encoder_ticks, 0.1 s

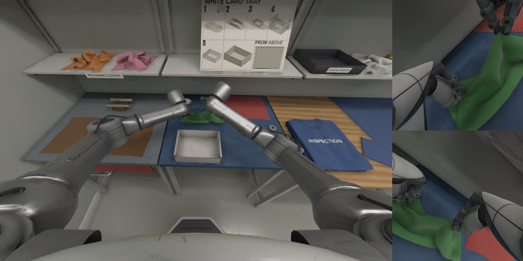R joints 48 22 -44 85 17 -78 55, 768 -103 88, 6 0 -100, 100 -3 6, 0, tips 17 42 135, 18 56 136, 7 48 68, -11 47 60. L joints 59 25 -67 70 37 -51 49, 792 53 17, 2 -1 -100, -96 29 -2, 0, tips 17 -42 134, 26 -52 135, 6 -44 132, -12 -51 131. Torso joints 716. Base. Head 0 50. Camera 133 0 630, 64 0 -77, 0 -100 0
2591,2304,1546,3013,2237,1166,2670,0,17,42,135,18,56,136,7,48,68,-11,47,60,2715,2335,1284,2844,2467,1464,2603,0,17,-42,134,26,-52,135,6,-44,132,-12,-51,131,716,0,0,2048,2049,2617

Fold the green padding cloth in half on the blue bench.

2591,2304,1546,3012,2237,1167,2670,0,22,78,118,25,22,117,7,48,68,-11,46,60,2714,2334,1283,2840,2464,1467,2604,0,21,-72,120,20,-35,126,5,-42,130,-12,-51,131,716,0,0,2048,2050,2617
